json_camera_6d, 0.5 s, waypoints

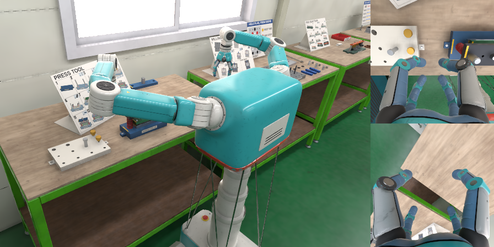R 208 -285 1599, -6 85 53, -59 -46 67, 94, tips 0 -53 123, 53 0 123, 0 54 123, -54 0 123. L -330 -65 1259, -7 84 54, 7 -53 84, 36, tips 0 25 123, 24 0 123, 0 -25 123, -25 0 123. Base. Camera 801, 7 -85 -53
{"right": {"position": [0.208, -0.285, 1.599], "rotation": [-0.807, 0.269, -0.526, -0.587, -0.457, 0.668], "gripper": 0.094, "thumb": [0.000, -0.053, 0.123], "index": [0.053, 0.000, 0.123], "middle": [0.000, 0.054, 0.123], "ring": [-0.054, 0.000, 0.123]}, "left": {"position": [-0.330, -0.065, 1.259], "rotation": [-0.994, -0.102, 0.022, 0.074, -0.532, 0.843], "gripper": 0.036, "thumb": [0.000, 0.025, 0.123], "index": [0.024, 0.000, 0.123], "middle": [0.000, -0.025, 0.123], "ring": [-0.025, 0.000, 0.123]}, "base": [0.000, 0.000, 0.000]}

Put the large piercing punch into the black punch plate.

{"right": {"position": [0.208, -0.285, 1.599], "rotation": [-0.807, 0.269, -0.525, -0.587, -0.458, 0.668], "gripper": 0.093, "thumb": [0.000, -0.054, 0.123], "index": [0.054, 0.000, 0.123], "middle": [0.000, 0.054, 0.123], "ring": [-0.054, 0.000, 0.123]}, "left": {"position": [-0.415, -0.018, 1.199], "rotation": [-0.994, -0.106, 0.031, 0.082, -0.524, 0.848], "gripper": 0.036, "thumb": [0.000, 0.024, 0.123], "index": [0.024, 0.000, 0.123], "middle": [0.000, -0.025, 0.123], "ring": [-0.025, 0.000, 0.123]}, "base": [0.000, 0.000, 0.000]}
